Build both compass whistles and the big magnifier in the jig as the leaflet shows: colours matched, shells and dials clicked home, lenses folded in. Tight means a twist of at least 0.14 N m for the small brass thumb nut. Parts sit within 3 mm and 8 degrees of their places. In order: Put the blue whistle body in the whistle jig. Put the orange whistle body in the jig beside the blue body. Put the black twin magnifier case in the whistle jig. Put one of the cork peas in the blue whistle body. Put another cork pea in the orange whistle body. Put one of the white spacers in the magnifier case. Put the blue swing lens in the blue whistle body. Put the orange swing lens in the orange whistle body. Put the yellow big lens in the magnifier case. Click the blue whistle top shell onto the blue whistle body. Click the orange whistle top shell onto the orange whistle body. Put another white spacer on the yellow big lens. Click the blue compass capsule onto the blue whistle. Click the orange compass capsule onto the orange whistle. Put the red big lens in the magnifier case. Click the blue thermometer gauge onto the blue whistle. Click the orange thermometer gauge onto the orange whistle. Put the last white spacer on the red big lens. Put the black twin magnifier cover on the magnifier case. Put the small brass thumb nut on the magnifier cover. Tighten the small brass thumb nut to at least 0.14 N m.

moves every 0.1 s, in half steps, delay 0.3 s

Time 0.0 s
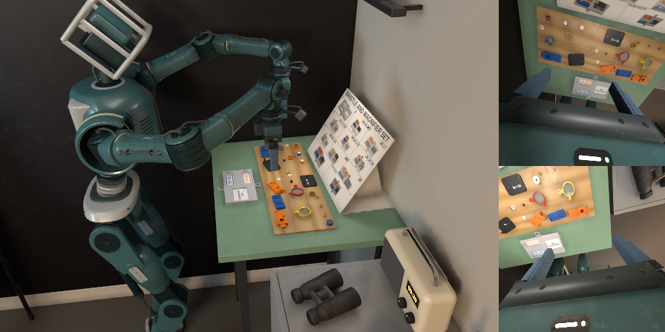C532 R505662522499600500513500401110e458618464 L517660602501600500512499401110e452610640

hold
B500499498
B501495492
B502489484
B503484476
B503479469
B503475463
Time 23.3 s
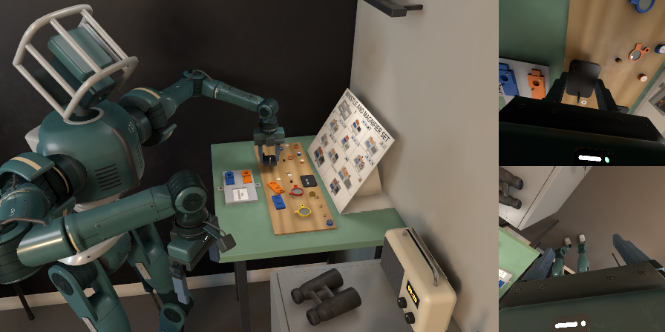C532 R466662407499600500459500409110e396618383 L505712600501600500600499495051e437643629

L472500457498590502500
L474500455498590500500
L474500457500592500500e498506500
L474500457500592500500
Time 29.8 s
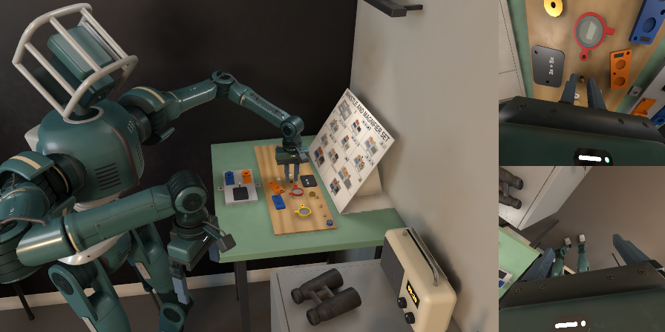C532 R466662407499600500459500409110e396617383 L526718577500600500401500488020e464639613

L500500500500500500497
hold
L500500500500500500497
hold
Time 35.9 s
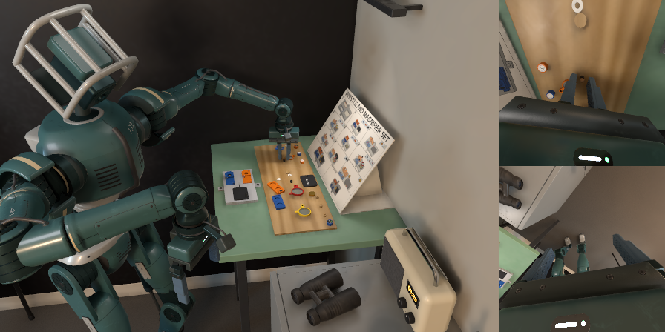C532 R466662407499600500459500409110e396618383 L521718614501600500401501514021e450640624

L500500500502500500496
L500500500500500500497
hold
L500500500500500500497
hold
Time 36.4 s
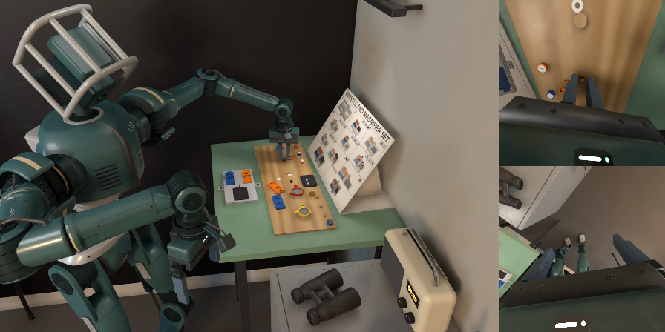C532 R466662407499600500459500409110e396618383 L521718614501600501401501514015e450640624

L500500500500500500497
hold
L500500500500500500497
hold
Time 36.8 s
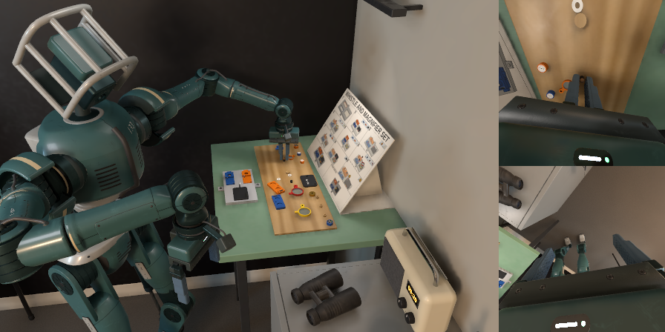C532 R466662407499600500459500409110e396618383 L521718614501600501401501514008e450640624

L498498500
L492484495
L481470486
L453472467
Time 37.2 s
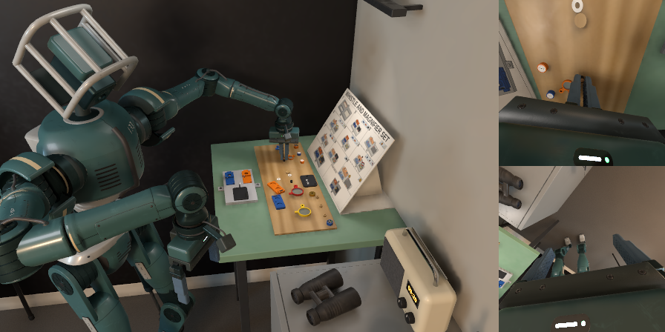C532 R466662407499600500459500409110e396618383 L521718614501600501401501514007e450640624

L425484449
L407492439e431510524
L404498437498500502500e436510520
L404500435e442506515
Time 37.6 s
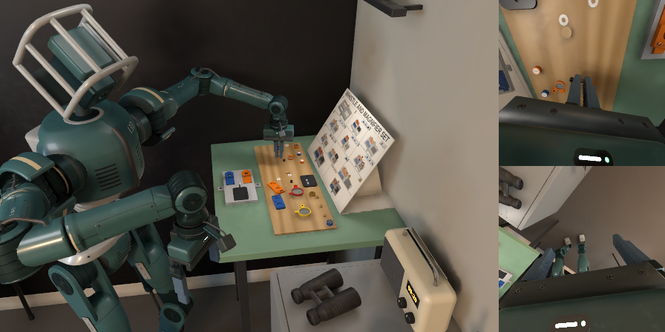C532 R466662407499600500459500409110e396618383 L511713607502600501401501514007e440640628

L406504437e449502511
L428512451e465502507
L455518470
L479514486
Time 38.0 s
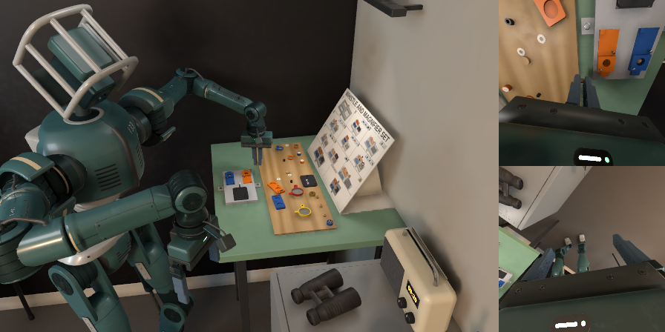C532 R466662407499600500459500409110e396618383 L490713593501600500401501514007e427641632

hold
hold
hold
L500502500
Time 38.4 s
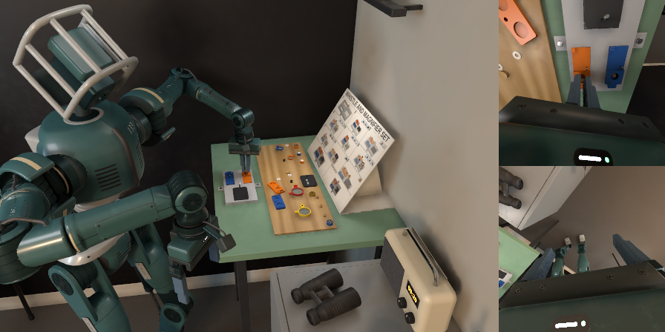C532 R466662407499600500459500409110e396618383 L484715589501600500401501514007e425641632

L500504502
L500506502
L500506500
L500510500
L500512500
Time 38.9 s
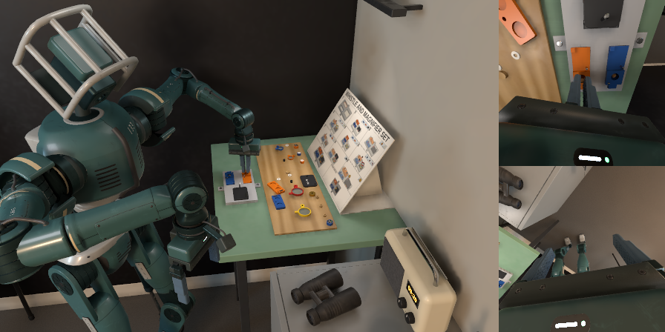C532 R466662407499600500459500409110e396618383 L484716590501600500401501514007e425641632

hold
hold
hold
L500500500500500500519
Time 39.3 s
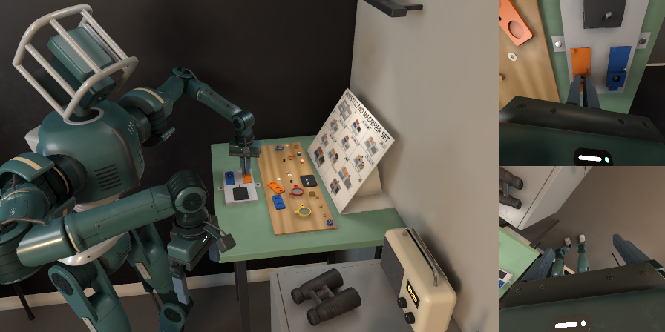C532 R466662407499600500459500409110e396618383 L484718589501600500401501514007e426641632

hold
hold
hold
L502494500
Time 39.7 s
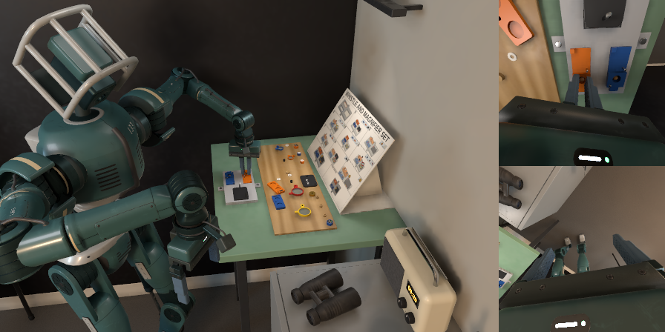C532 R466662407499600500459500409110e396618383 L484718589501600500401501514021e426641632

L502482500
L523478494
L558482485
L588490478
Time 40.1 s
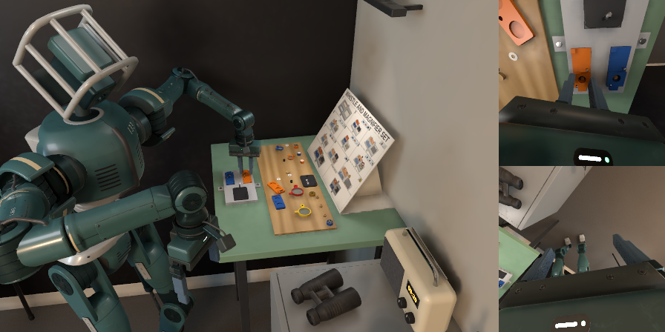C532 R466662407499600500459500409110e396618383 L485716589501600500401501514026e425641632

L605496474
L599504475
L582514478
L558514485
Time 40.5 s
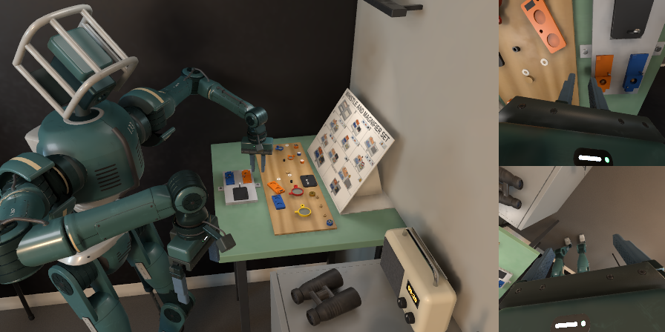C532 R466662407499600500459500409110e396618383 L502713585500600500401500514026e442640627

L527508494
hold
hold
hold
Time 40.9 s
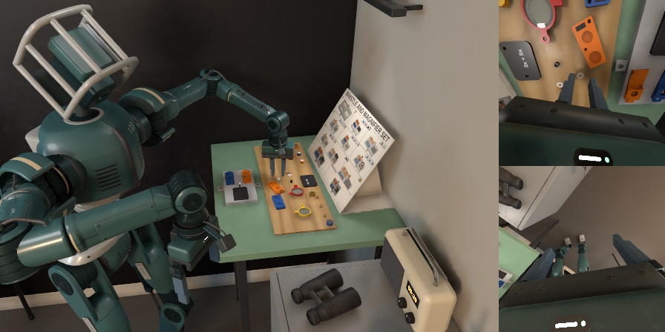C532 R467662407499600500459500409110e396618383 L515716582500600500401500514026e454640621

L500514500
L498526502
L498524502
L500514500
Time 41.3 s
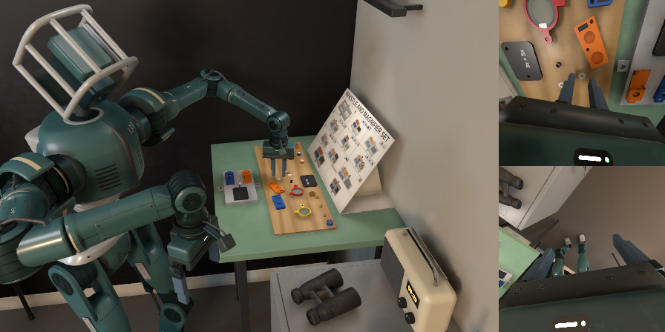C532 R466662407499600500459500409110e396618383 L515717582501600500401501514026e454640621

L500508500
hold
hold
L500500500500500500497
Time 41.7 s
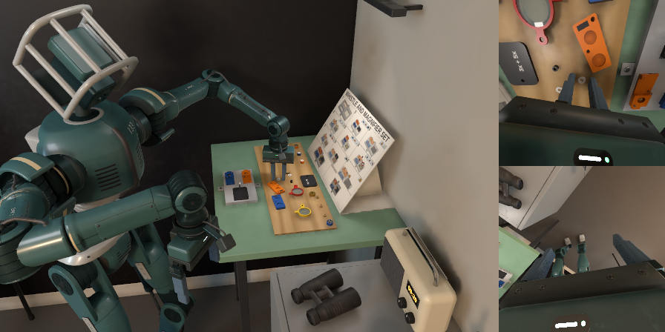C532 R466662407499600500459500409110e396618383 L515721582501600500401501514026e455640621

hold
hold
L500500500500500500497
hold
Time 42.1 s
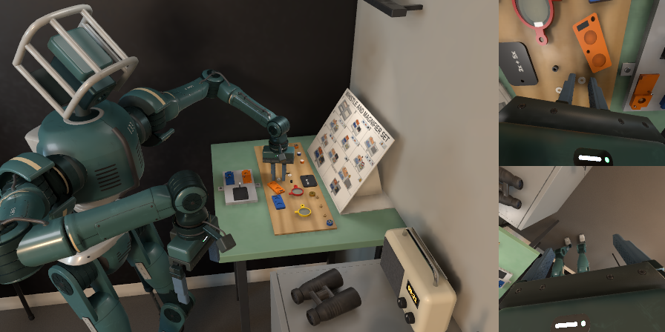C532 R466662407499600500459500409110e396618383 L515721582501600500401501514023e455640621

L500500500500500500497
hold
L500500500500500500497
hold
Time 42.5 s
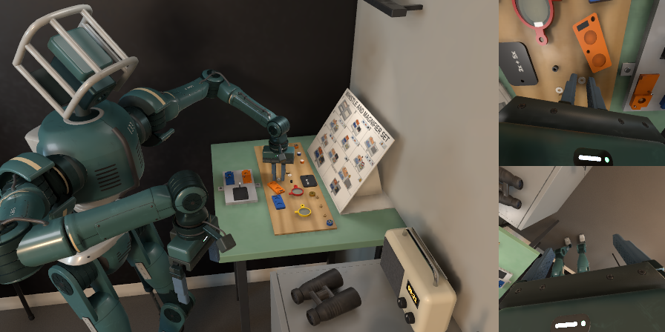C532 R466662407499600500459500409110e396618383 L515721582501600500401501514017e455640621

L500500500500500500497
hold
hold
L498494500
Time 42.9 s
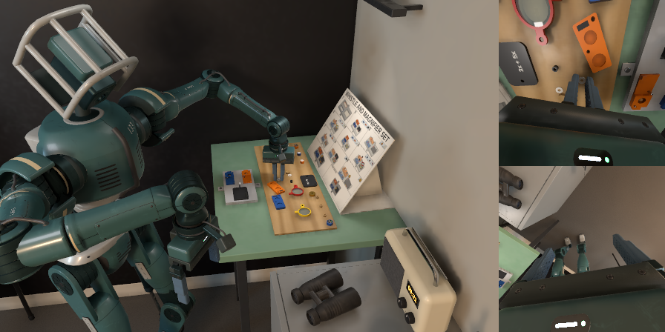C532 R466662407499600500459500409110e396618383 L515721582501600500401501514013e455640621

L494470497
L481444490
L444444475
L407460459
L386480449
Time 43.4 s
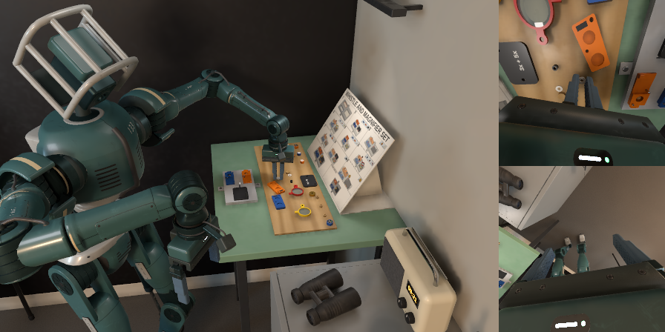C532 R467662407499600500459500409110e396618383 L513716581501600500401501514013e452640622

Re500498500 L383496447e456508518
L400506454
L421512462
L454512482
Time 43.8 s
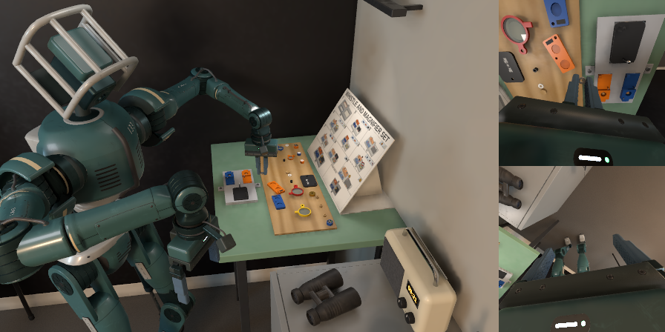C532 R466662407499600500459500409110e396618383 L493709572501600500401501514013e442640627

L484508495
hold
hold
hold
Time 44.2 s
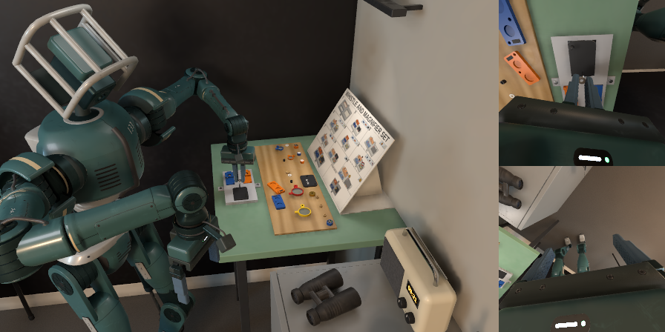C532 R466662407499600500459500409110e396617383 L479711566501600500401501514013e439640628

L502502500
L502504500
L500506500
L498508500
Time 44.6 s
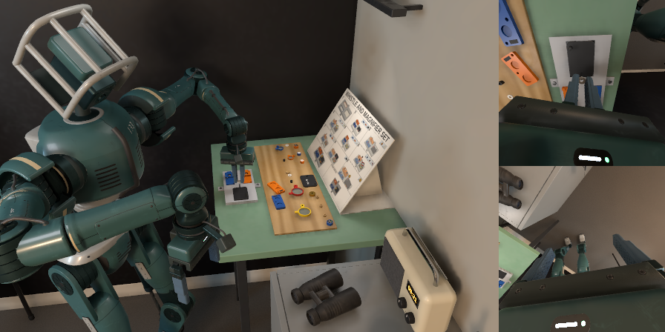C532 R466662407499600500459500409110e396617383 L479711566501600500401501514013e439640628

L500516500
L500524500
L500526500
L500524500
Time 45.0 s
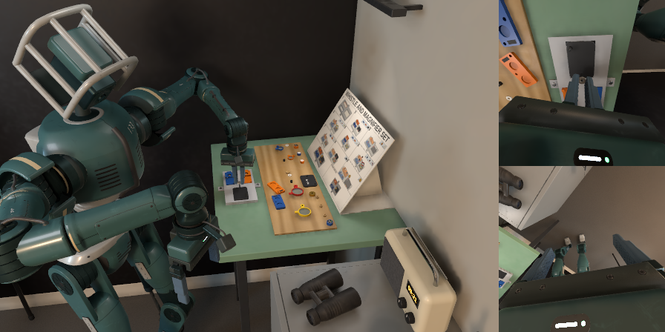C532 R466662407499600500459500409110e396617383 L479713566501600500401501514013e440640628

L500518500
L500508500
hold
hold
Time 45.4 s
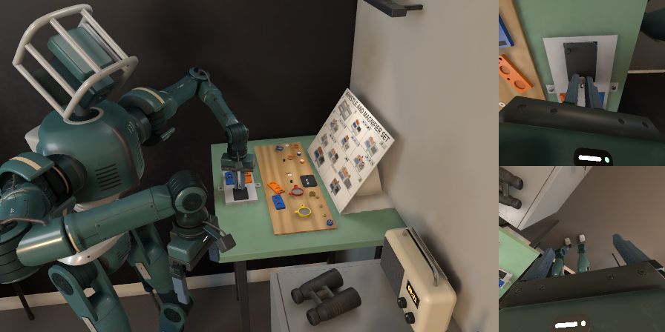C532 R466662407499600500459500409110e396617383 L479719566501600500401501514013e442640627

L500500500500500500532
L500498500
hold
hold
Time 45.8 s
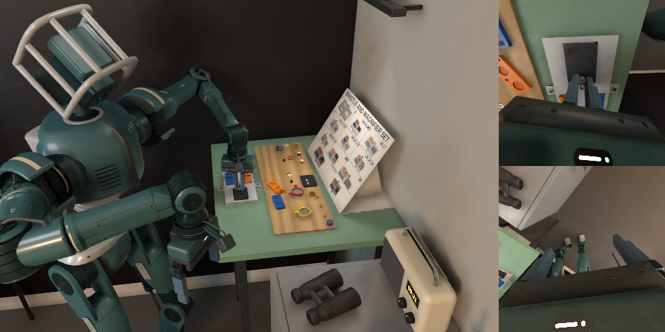C532 R466662407499600500459500409110e396617383 L479719566501600500401501514013e442640627

hold
L500494500
L500468500
L502446502
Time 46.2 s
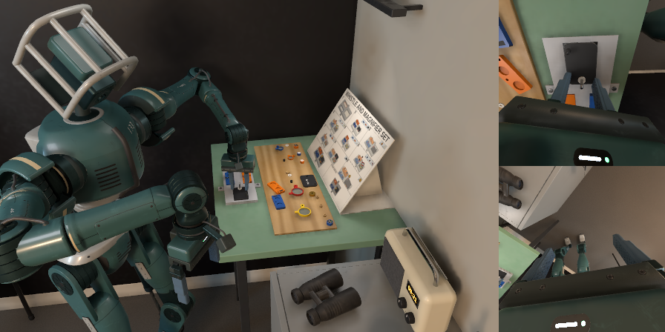C532 R466662407499600500459500409110e396617383 L479719566501600500401501514045e442640627

L510454517500498500500
L521476536500496500500
L538492566500494500500e463508511
L551500593500490500500e461510510
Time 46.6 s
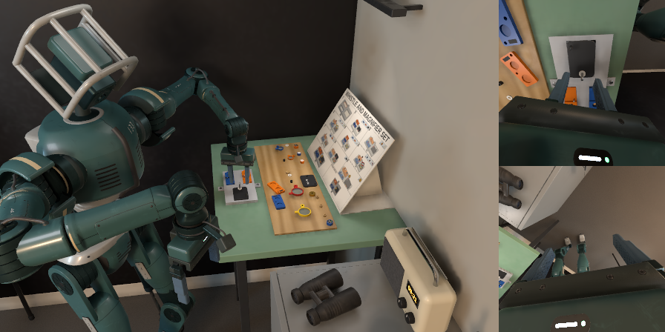C532 R466662407499600500459500409110e396617383 L480710568501600500401501514045e438640629

L558502608500488500500e469506507
L561500614500488500500e482502504
L563500615502488500500e500498500
L563500615502488500500e512498497
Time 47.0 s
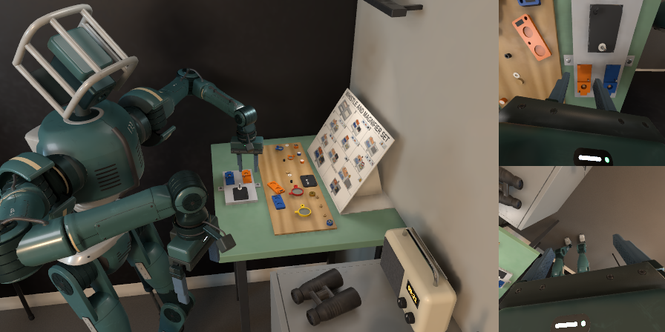C532 R466662407499600500459500409110e396617383 L490709586501600499400501507045e430642631

L565500615502488498500e523500494
L564500613502488498500e535498491
L562504608500488500500e546496486
L557512602500488500500
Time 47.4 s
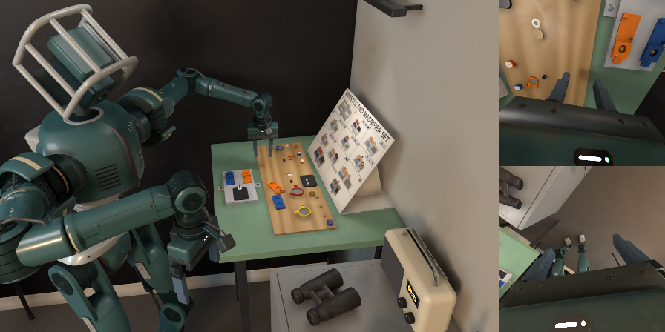C532 R466662407499600500459500409110e396617383 L504709612500600500400500498045e432642630

L543528576502492498500
L528540547502494498500
L514530521
hold
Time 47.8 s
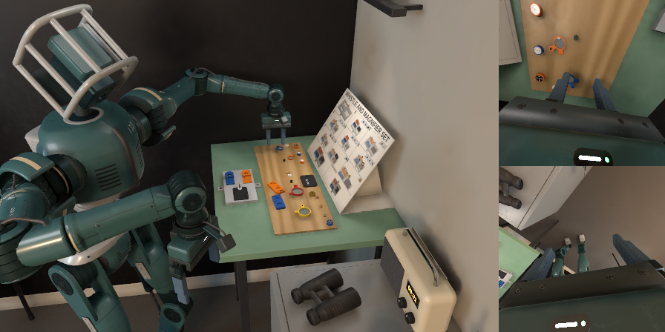C532 R466662407499600500459500409110e396617383 L516712633500600499401500490045e442640627

L502502500
L500500500
L500502500502500500500
L500508500
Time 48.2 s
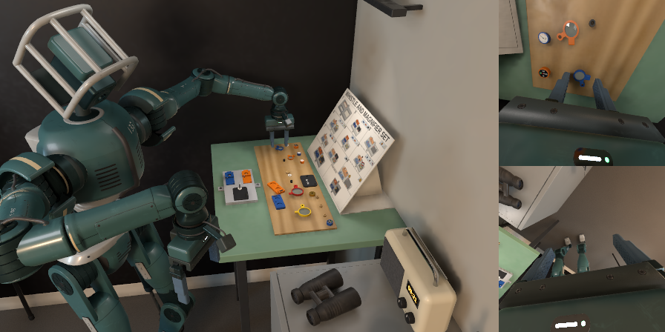C532 R466662407499600500459500409110e396617383 L518716636501600499401500488045e446640626

L500514500
L500514500
L502510500
hold
hold
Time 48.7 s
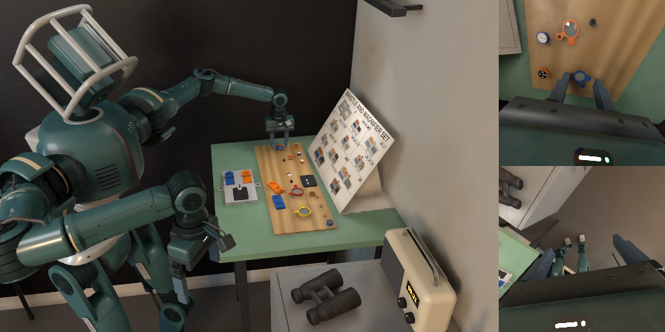C532 R466662407499600500459500409110e396617383 L517718636500600500401500488045e446640625

hold
L500500500500500498484
hold
hold
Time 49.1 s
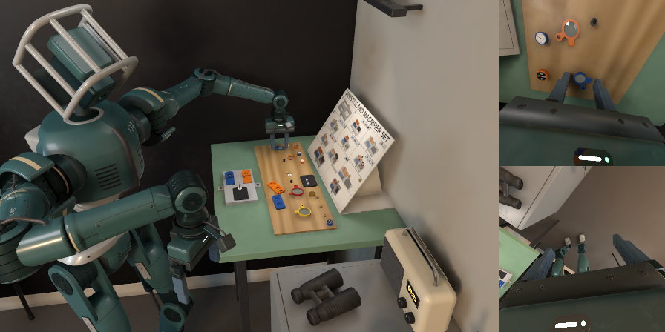C532 R466662407499600500459500409110e396617383 L518719636500600500401500488045e447640625

hold
L496490498
L493472493
L478468474
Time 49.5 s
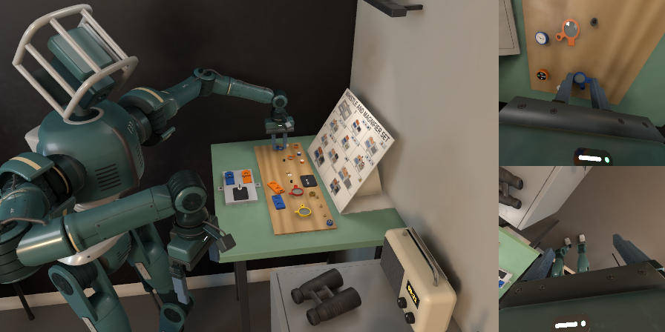C532 R466662407499600500459500409110e396617383 L518719636501600500401501488032e446640625

L455480445
L435492425
L420498410e428510519
L413500399e436510514
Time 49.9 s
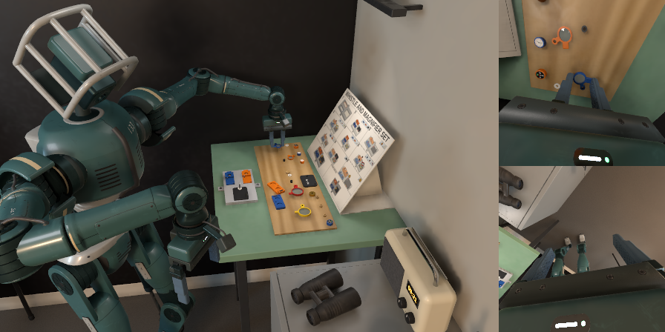C532 R466662407499600500459500409110e396617383 L512713630502600501401502488032e438640629

L413500399e447504509
L411502397e453504506
L413502399e461502504
L415500400498500502500e476498502
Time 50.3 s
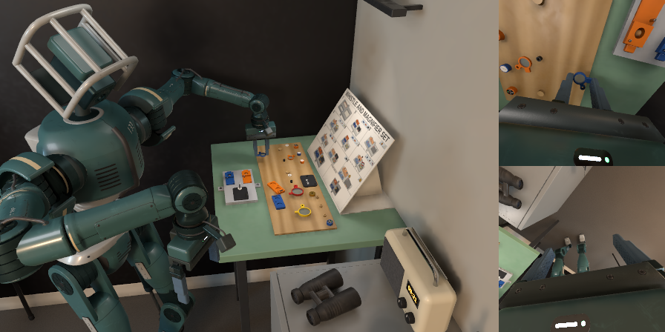C532 R466662407499600500459500409110e396617383 L494713609502600501401502488032e424642632

L417502404e490498499
L429506419e498500500
L449512443
L473514469498500502500
